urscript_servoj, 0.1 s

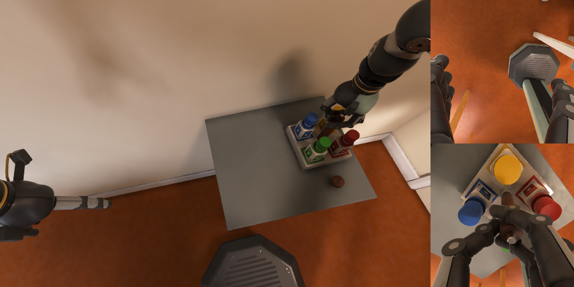R joints 121 48 -125 103 -74 17 -86, 530 -312 173, 0 0 -100, -68 -73 -1, 20, tips 0 -9 144, 23 -6 141, 0 28 147, -23 -4 141. L joints -10 132 15 123 -65 34 -130, 412 380 277, 0 0 -100, 0 -100 0, 126, tips 0 76 145, 23 -74 147, 0 -74 147, -23 -74 147. Torso joints 693. Base. Camera 295 64 707, 41 -4 -91, -22 -97 -6
servoj([2.1137, 0.8384, -2.1804, 1.7951, -1.2982, 0.2989, -1.5030]) # right
rq_move(215) # right
set_thumb([0.000, -0.009, 0.144]) # right
set_index([0.023, -0.006, 0.141]) # right
set_middle([0.000, 0.028, 0.147]) # right
set_ring([-0.023, -0.004, 0.141]) # right
servoj([-0.1727, 2.2989, 0.2549, 2.1532, -1.1407, 0.5912, -2.2645]) # left
rq_move(0) # left
set_thumb([0.000, 0.076, 0.145]) # left
set_index([0.023, -0.074, 0.147]) # left
set_middle([0.000, -0.074, 0.147]) # left
set_ring([-0.023, -0.074, 0.147]) # left
set_torso([0.693])
set_base([0.000, 0.000, 0.0000])

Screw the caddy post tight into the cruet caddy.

servoj([2.0870, 0.8644, -2.1308, 1.7861, -1.3384, 0.2846, -1.0532]) # right
rq_move(244) # right
set_thumb([0.000, 0.011, 0.132]) # right
set_index([0.023, -0.006, 0.140]) # right
set_middle([0.000, 0.007, 0.141]) # right
servoj([-0.1675, 2.2981, 0.2545, 2.1561, -1.1429, 0.5926, -2.2638]) # left
set_base([0.000, 0.000, -0.0005])
